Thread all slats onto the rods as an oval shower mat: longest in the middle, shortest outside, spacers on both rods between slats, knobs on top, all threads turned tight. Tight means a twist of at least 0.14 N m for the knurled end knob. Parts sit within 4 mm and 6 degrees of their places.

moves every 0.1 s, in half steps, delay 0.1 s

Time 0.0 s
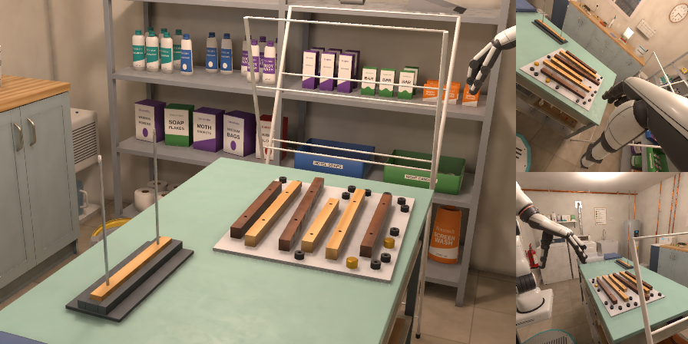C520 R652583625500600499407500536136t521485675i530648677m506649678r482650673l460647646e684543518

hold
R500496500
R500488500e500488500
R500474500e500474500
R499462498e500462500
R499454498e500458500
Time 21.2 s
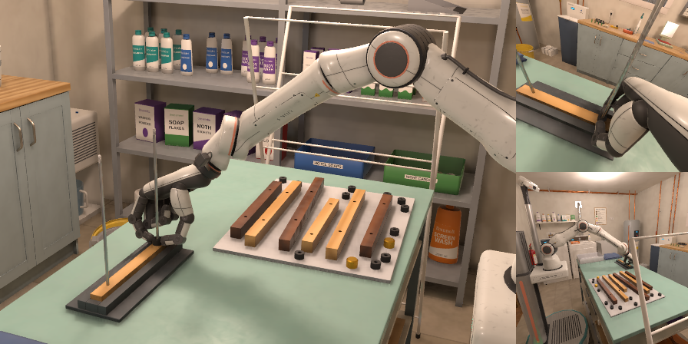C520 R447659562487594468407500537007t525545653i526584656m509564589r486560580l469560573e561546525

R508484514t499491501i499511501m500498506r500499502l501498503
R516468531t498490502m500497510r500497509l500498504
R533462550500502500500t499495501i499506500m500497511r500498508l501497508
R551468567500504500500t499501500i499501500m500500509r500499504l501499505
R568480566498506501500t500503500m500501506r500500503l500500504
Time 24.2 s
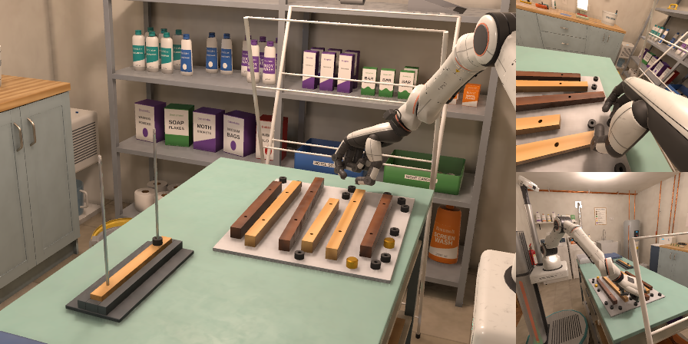C520 R568655654473594478437500578018t524539655i524595656m509562605r486557594l470555585e618544557

R523500513
hold
hold
hold
hold
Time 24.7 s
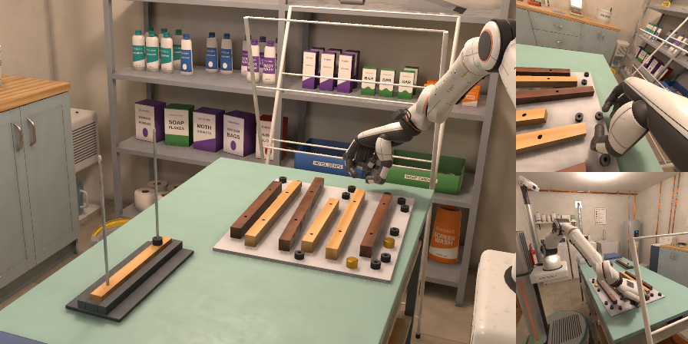C520 R574656659473594479439500579018t524539655i524595656m509562605r486557594l470555585e621546559

hold
hold
R498498497
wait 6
R486504508t500501500i500499500
R472512519t500503499i501497499m500500498r500500498l500500498
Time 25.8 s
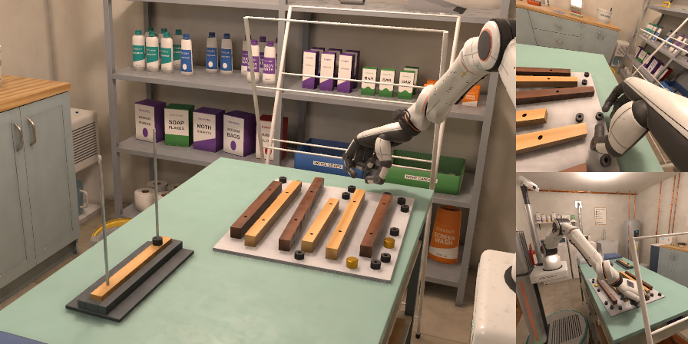C520 R574656658473594479439500579018t524539655i524595656m509562605r486557594l470555585e621546559

R474524515t500501500i500499500m499500500r500499500l501500500
R484532509t500503499i500497499m500500499r500500498l500500499
R494532502t500499500i500499500m500500501r500500501l500500501
R499528498t500502499i500497499m500500499r500501498l500500499
R500516497t500499501i500501501m500500501r500500501l500500501
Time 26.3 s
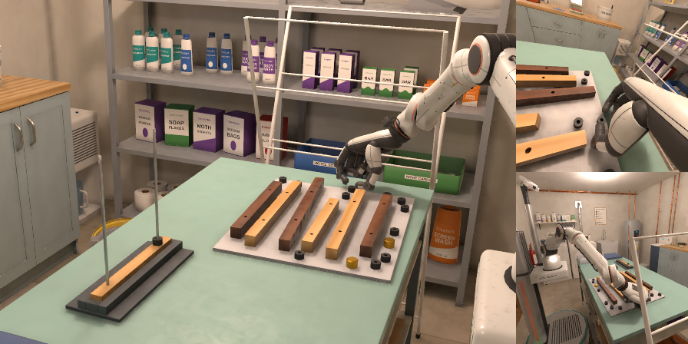C520 R569663662473594479439500579014t524541654i524592656m509561604r486557593l470555584e618554563

Ri500501501
hold
hold
R502498499t500503500i500497500
Rt500505500i500495500
Ri500495500
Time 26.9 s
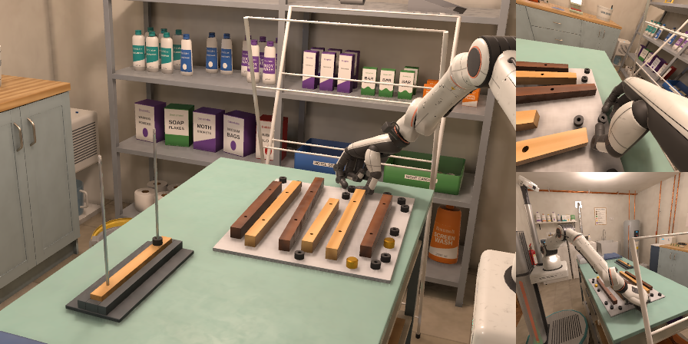C520 R568666662473594479439500579014t524541655i525592657m509561605r486557594l469555585e618555563

Ri501495500
Rt500501500i501495500
Rt500502500i501495500
Rt500499500i500499500
R500498497t500501499i500498498r500500499l501500499
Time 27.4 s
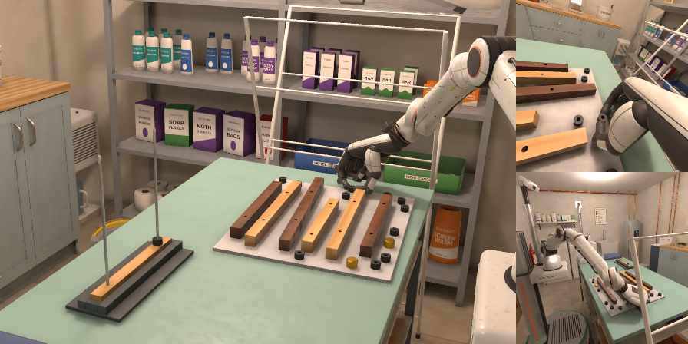C520 R569666662473594479439500579006t525546655i526585657m509561605r486557594l469555585e618555563

Rt500504498i500495497m500500496r500500496l501501496
Rt501506497i501493497
Rm500500495r500500496l501501496
Rt501507498i501494498m500500495r500500496l501501497
Rr500501496l501501497
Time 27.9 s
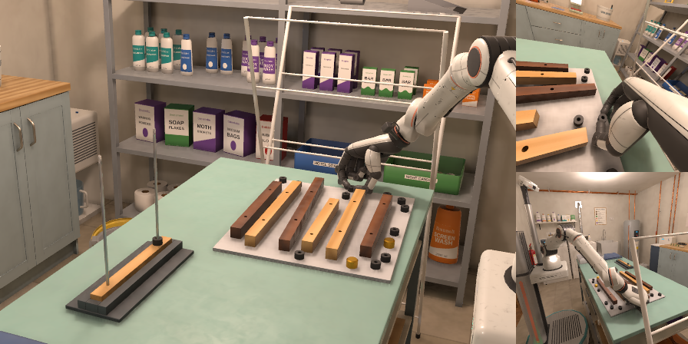C520 R569666662473594479439500579004t525547653i526583656m509561600r486557589l470557580e618555563

Ri501493497m500500496r500501496l500501497
Rm500500496r500501496l500501497
R500494497
R500474497m500500496r499501496l500501497
R499448496
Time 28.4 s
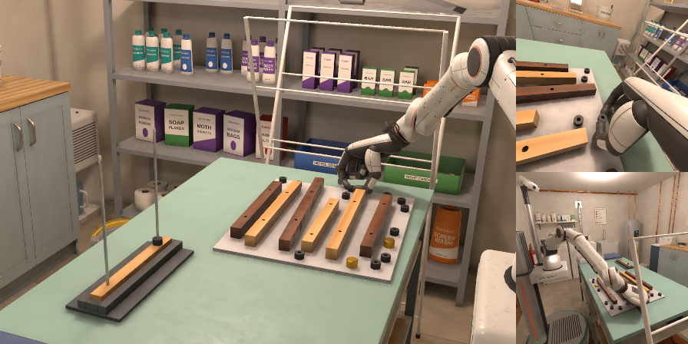C520 R569665662473594479439500579004t525547654i525583656m509562594r486558583l470558575e618554563

R490430487500498500500m500501497r500502498l500501498
R477424477
R459434456499494498500m500502498r500502499l500500499
R441444439497490500500
R432450431498490501500
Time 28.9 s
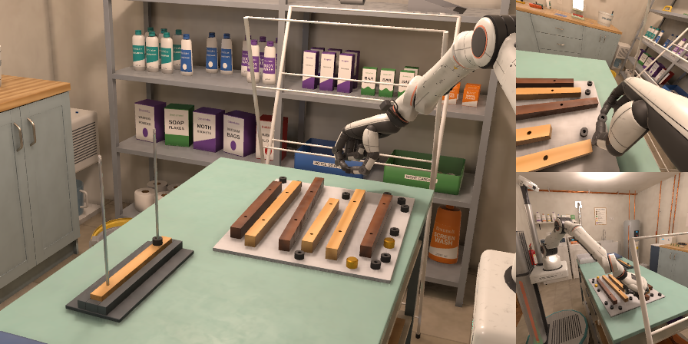C520 R564649657473594479438500578005t525547654i525583656m509563589r486560580l469559573e616542556

R434454430500490500500
R433454428500490500500
R433454428497490500500
R434454430497490500500
R431454429498490501500
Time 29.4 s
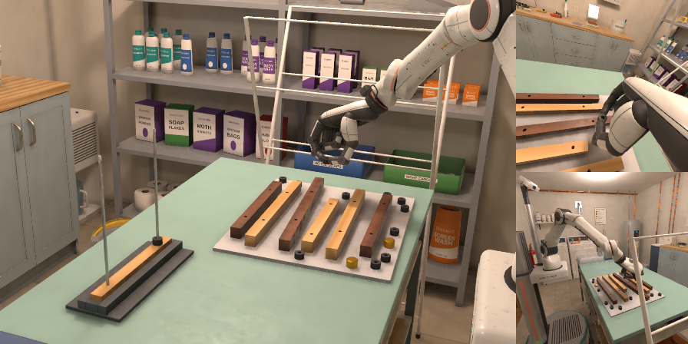C520 R545636638475594477431500573005t525547654i525583656m509564589r486561580l469559572e610528544

R431454429498490501500
R434454430497490500500
R434454430498490501500
R434454430498490501500
R434452430498490501500
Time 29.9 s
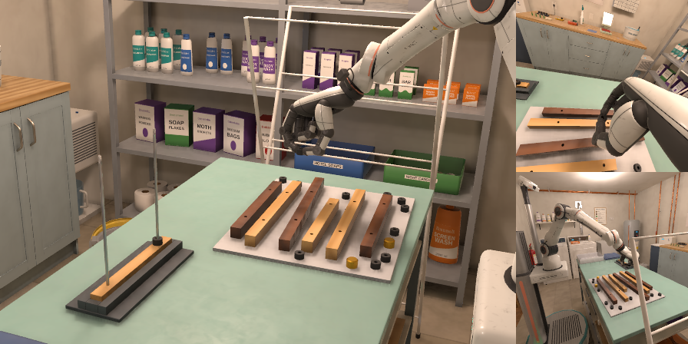C520 R526624619477594475425500566005t525547654i525583656m509564589r486561580l469559572e604519532

R434454430500490500500
R434454430500490500500
R433454428498490501500
R434454430498490501500
R434454430498490501500
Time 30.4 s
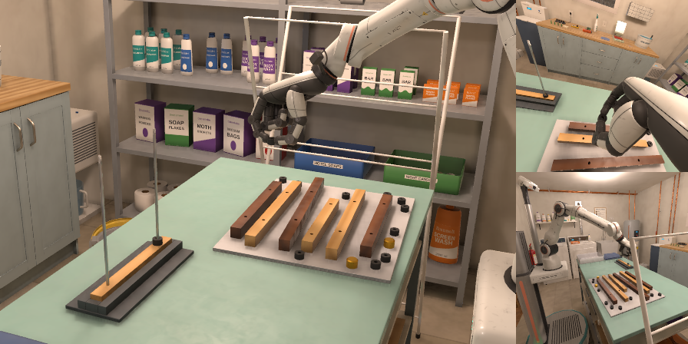C520 R507612601480594473420500559005t525547654i525583656m509564589r486561580l469559572e601514521

R435452431498490501500
R434454430498490501500
R434456430500492500500
R434458427498492501500
R431460427498490501500
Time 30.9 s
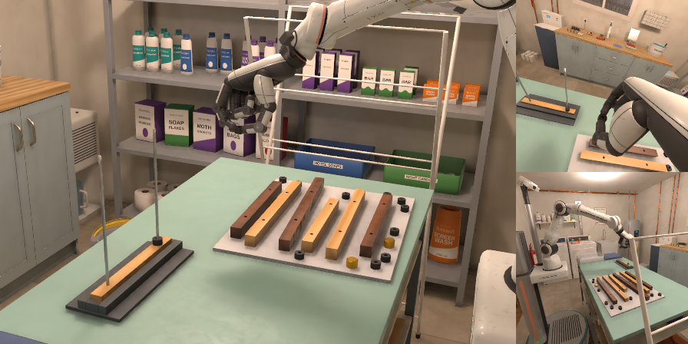C520 R489600582483594471415500552005t525547654i525583656m509564589r486561580l469559572e597512513

R433466428498490501500
R431470427500490503500
R431476427501490502500
R429480423500490500500
R429484423498492501500
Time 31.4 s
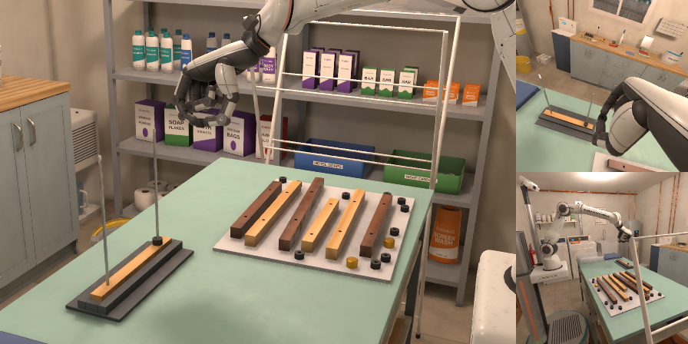C520 R469592562486594470410500544005t525547654i525583656m509564589r486561580l469559572e590513509

R429490426500492503500
R427492425500492503500
R430496425500492503500
R430496425500490503500
R430498425500490503500
